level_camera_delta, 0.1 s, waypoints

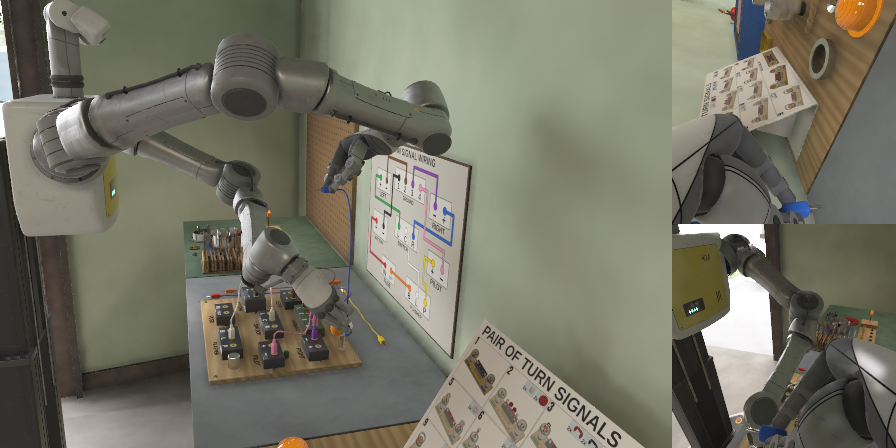R -3 210 1042, -52 81 -25, -43 0 90, 1, tips 16 37 134, 17 61 136, 7 48 68, -11 46 60. L 35 526 1058, 66 71 24, -36 2 93, 0, tips 16 -37 134, 17 -60 135, 7 -47 77, -11 -44 69. Base. Camera 680, 1 27 96, 100 -3 0

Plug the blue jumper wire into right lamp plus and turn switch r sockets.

R498521510505499490499t501509498i501491498r500498502 L489494516500499500501t502480492i503518492m500500496r500500497 B500500500
